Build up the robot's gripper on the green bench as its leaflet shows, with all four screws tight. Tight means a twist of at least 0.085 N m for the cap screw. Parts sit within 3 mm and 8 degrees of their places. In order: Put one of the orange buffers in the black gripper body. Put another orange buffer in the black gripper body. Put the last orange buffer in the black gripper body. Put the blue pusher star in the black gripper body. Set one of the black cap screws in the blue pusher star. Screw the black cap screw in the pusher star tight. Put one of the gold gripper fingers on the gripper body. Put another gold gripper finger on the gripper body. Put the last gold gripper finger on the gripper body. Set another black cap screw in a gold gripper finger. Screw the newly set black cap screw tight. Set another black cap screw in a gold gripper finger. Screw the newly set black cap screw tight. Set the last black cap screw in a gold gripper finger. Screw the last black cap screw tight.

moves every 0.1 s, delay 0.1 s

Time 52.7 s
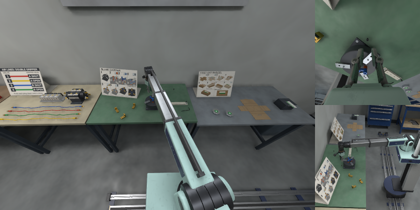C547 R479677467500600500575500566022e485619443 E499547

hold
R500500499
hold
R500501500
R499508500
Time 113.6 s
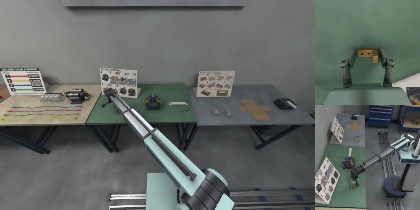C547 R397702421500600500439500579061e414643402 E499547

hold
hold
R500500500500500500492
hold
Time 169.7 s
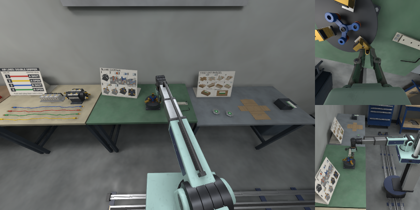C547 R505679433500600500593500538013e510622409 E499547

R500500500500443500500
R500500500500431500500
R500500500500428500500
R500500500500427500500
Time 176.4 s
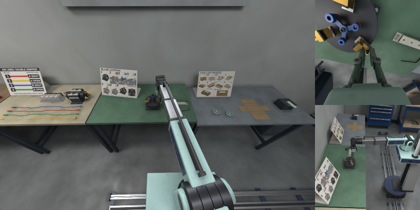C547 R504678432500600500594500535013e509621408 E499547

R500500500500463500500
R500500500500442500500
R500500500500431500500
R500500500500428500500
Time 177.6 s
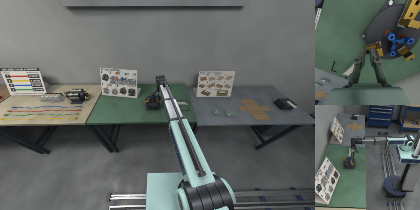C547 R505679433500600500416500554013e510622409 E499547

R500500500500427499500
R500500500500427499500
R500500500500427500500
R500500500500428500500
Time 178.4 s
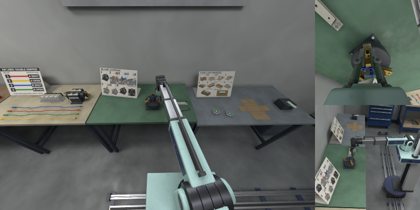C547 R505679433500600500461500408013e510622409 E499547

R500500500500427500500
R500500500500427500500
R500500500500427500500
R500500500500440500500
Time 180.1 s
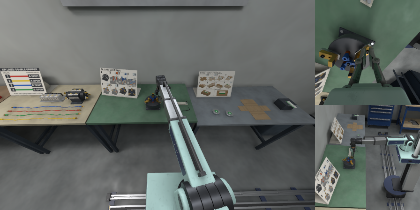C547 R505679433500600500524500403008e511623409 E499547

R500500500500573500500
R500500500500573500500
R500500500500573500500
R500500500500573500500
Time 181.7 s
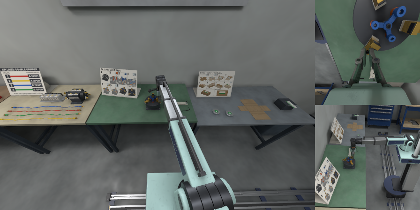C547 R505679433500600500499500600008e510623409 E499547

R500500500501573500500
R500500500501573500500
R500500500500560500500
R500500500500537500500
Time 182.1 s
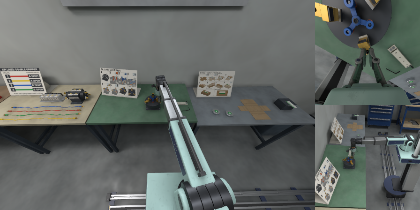C547 R505679433500600500583500557008e510623409 E499547

hold
hold
hold
hold
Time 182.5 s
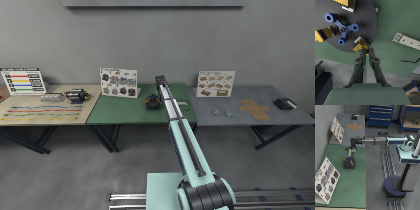C547 R505679433500600500593500537008e510623409 E499547

R500500500500500500505
hold
hold
hold
R500500500500487500500
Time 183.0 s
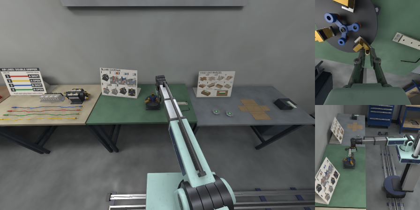C547 R505679433500600500593500537013e510623409 E499547

R500500500500463500500
R500500500500442500500
R500500500500431500500
R500500500500428500500
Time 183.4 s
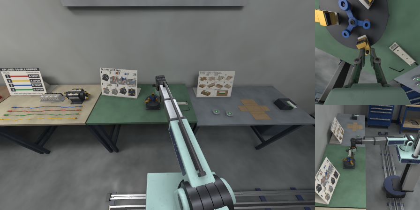C547 R505679433500600500568500574013e510623409 E499547

R500500500500427500500
R500500500500427500500
R500500500500427500500
R500500500500427500500
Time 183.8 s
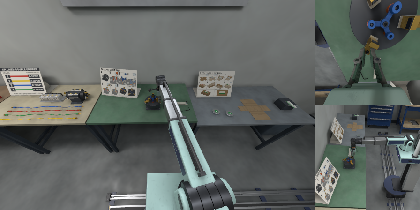C547 R505679433500600500487500599013e510623409 E499547

R500500500500427500500
R500500500500427500500
R500500500500427500500
R500500500500427499500
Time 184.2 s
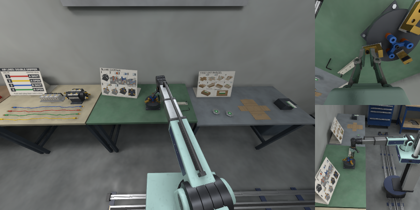C547 R505679433500600500416500554013e510623409 E499547

R500500500500427499500
R500500500500427499500
R500500500499428500500
R500500500499428500500
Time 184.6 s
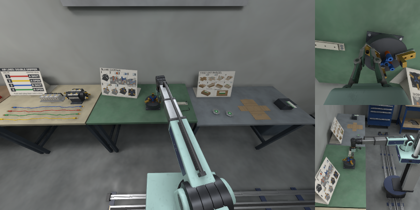C547 R505679433500600500405500470013e510623409 E499547

R500500500500427500500
R500500500500427500500
R500500500500427500500
R500500500500427500500
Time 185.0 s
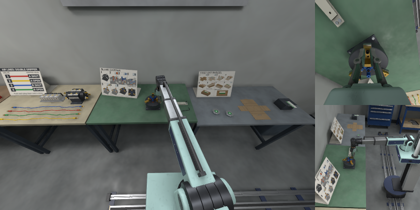C547 R505679433500600500471500404013e510623409 E499547

R500500500500427500500
R500500500500427500500
R500500500500427500500
R500500500500440500500
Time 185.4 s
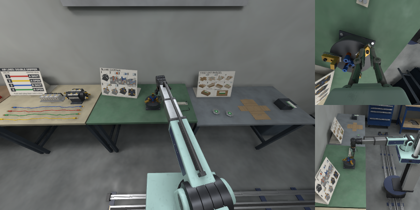C547 R505679433500600500546500411013e510623409 E499547

R500500500500463500500
R500500500500485500487
hold
hold
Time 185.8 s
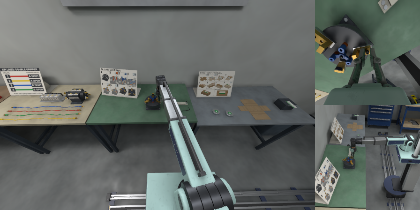C547 R505679433500600500579500439011e510623409 E499547

hold
hold
hold
R500500500500513500500
R500500500500536500500
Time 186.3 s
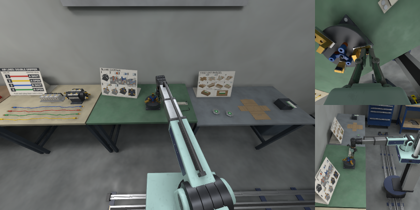C547 R505679433500600500579500438008e510623409 E499547

R500500500500558500500
R500500500500569500500
R500500500500572500500
R500500500500573500500
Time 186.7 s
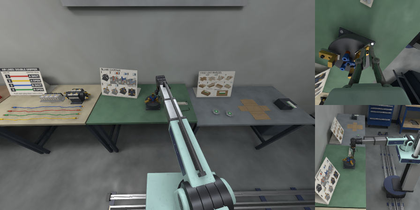C547 R505679433500600500524500403008e510623409 E499547

R500500500500573500500
R500500500500573500500
R500500500500573500500
R500500500500573500500
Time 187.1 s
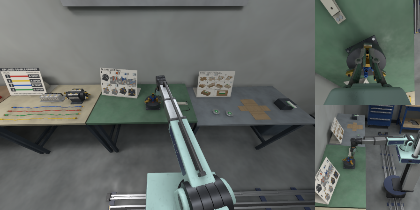C547 R505679433500600500451500413008e510623409 E499547

R500500500500573500500
R500500500500573500500
R500500500500573500500
R500500500500573500500
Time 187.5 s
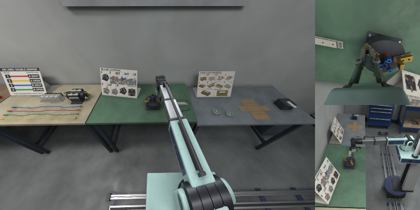C547 R505679433500600500402500482008e510623409 E499547

R500500500500572500500
R500500500500572500500
R500500500500573500500
R500500500500573500500
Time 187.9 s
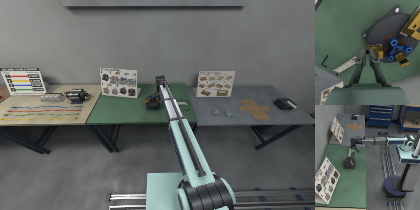C547 R505679433500600500423500563008e510623409 E499547

R500500500500573500500
R500500500500573500500
R500500500500573500500
R500500500500573500500
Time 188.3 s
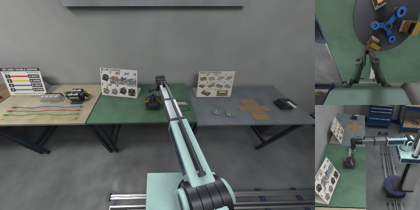C547 R505679433500600500499500600008e510623409 E499547

R500500500500573500500
R500500500500573500500
R500500500500560500500
R500500500500537500500
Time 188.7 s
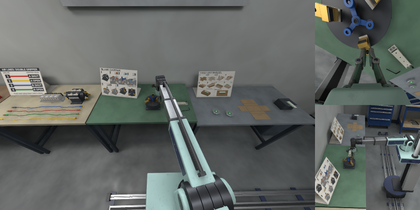C547 R504678432500600500577500564008e509621408 E499547

hold
hold
hold
hold
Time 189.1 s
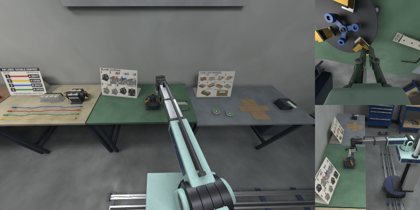C547 R505679433500600500593500537008e510623409 E499547

R500500500500500500510
R500500500500500500505
hold
hold
R500500500500487500500
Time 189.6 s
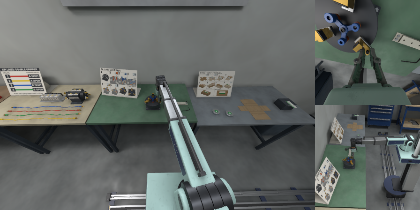C547 R505679433500600500593500537013e510623409 E499547

R500500500500464500500
R500500500500442500500
R500500500500431500500
R500500500500428500500
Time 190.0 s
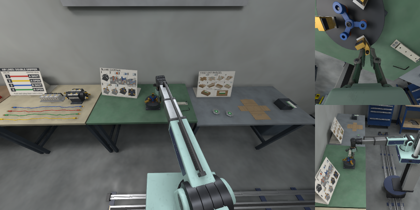C547 R505679433500600500575500566013e510623409 E499547

R500500500500427500500
R500500500500427500500
R500500500500427500500
R500500500500427500500
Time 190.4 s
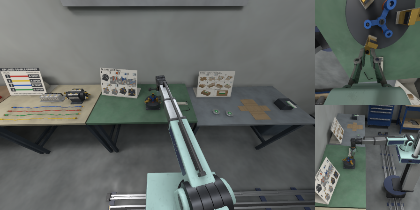C547 R505679433500600500488500599013e510623409 E499547

R500500500500427500500
R500500500500427500500
R500500500500427500500
R500500500500427500500
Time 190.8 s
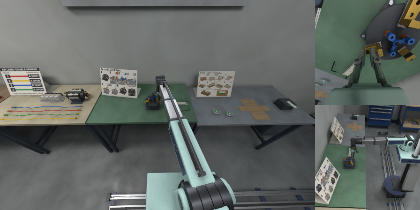C547 R505679433500600500422500563013e510623409 E499547

R500500500500427500500
R500500500500427500500
R500500500500427500500
R500500500500427499500
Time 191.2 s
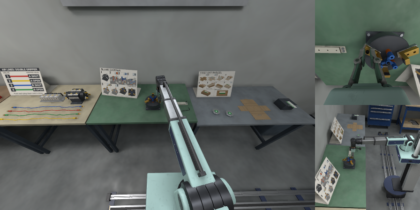C547 R505679433500600500402500481013e510623409 E499547

R500500500500427499500
R500500500500427499500
R500500500500427500500
R500500500500427500500
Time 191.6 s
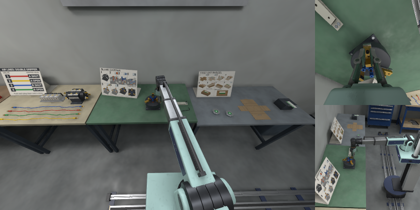C547 R505679433500600500462500408013e510623409 E499547

R500500500500427500500
R500500500500427500500
R500500500500427500500
R500500500500441500500
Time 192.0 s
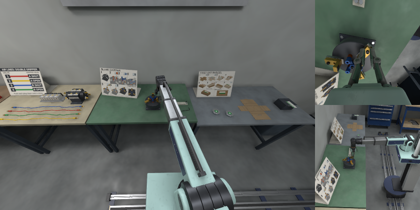C547 R505679433500600500536500407013e510623409 E499547

R500500500500464500500
R500500500500485500487
hold
hold
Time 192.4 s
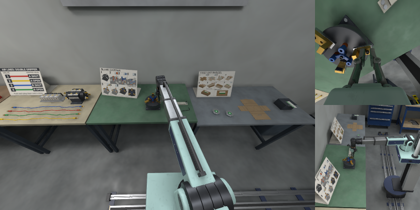C547 R505679433500600500579500438013e510623409 E499547

hold
hold
hold
R500500500500512500500
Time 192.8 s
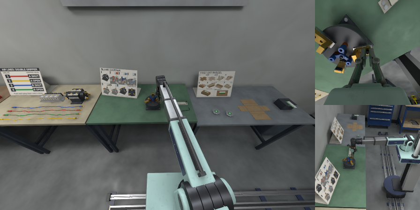C547 R505679433500600500579500439008e510623409 E499547

R500500500500533500500
R500500500500553500500
R500500500500564500500
R500500500500567500500
